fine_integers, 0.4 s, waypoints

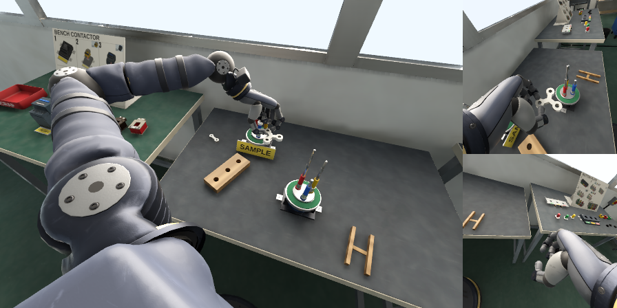R 360 -399 241, 0 26 -97, 100 0 0, 11, tips 17 28 106, 18 66 108, 6 43 74, -10 40 66, -21 39 59. L 462 321 230, -14 -41 -90, -94 34 -1, 6, tips 18 -31 107, 18 -60 108, 6 -45 63, -10 -43 56, -22 -41 51. Base. Head 50 47. Camera 102 61 606, 44 52 -73, 76 -65 0
35979,-39935,24147,-20798,-20864,-2709,1107,1673,2847,10584,1760,6572,10761,626,4335,7416,-976,3973,6575,-2130,3898,5918,46180,32072,23023,15785,-22608,3711,644,1823,-3118,10678,1793,-6034,10847,643,-4490,6296,-1006,-4324,5556,-2176,-4143,5110,0,0,0,8649,8178

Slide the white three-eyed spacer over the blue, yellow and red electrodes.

35990,-39959,24133,-20795,-20861,-2716,1086,1686,2864,10583,1752,6598,10754,625,4338,7429,-979,3977,6510,-2113,3892,5924,48589,24251,25865,18792,-20461,4571,0,1824,-3870,10272,2007,-4883,10246,645,-4498,6298,-1030,-4273,5567,-2135,-4142,5124,-7,0,-3,8646,8178
